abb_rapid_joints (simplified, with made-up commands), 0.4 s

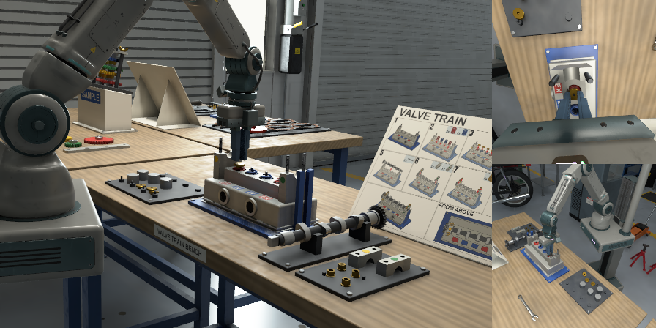R joints -11 33 20 99 -14 50 -72, 531 226 955, 0 0 -100, 95 33 0, 13. Torso joints 528. Base. Camera 50 -1123 1244, 34 92 -21, 94 -34 4
MoveAbsJ [-10.8,33.5,20.2,99.0,-14.4,50.2,-71.9], v10, fine, tool0;
g_MoveTo 12.5;
Set_torso [527.8];
Set_base [0.0,0.0,0.0];

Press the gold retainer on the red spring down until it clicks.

MoveAbsJ [-11.0,34.2,19.9,99.5,-14.7,49.0,-71.6], v10, fine, tool0;
Set_base [-0.1,0.0,0.0];
